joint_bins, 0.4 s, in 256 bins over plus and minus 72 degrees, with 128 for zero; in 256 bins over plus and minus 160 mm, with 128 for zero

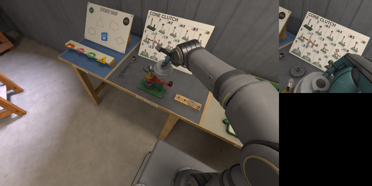R joints -32 3 7 105 -13 30 56, 441 313 1055, 0 42 -91, 100 0 0, 17, tips 12 18 104, 12 59 105, 5 38 52. Torso joints 500. Base. Camera 1 195 1459, 48 28 -83, 50 -87 0

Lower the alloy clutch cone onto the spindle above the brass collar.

121 138 130 118 118 129 144 7 128 128 128 128 128 128 128 128 128 128 128 128 128
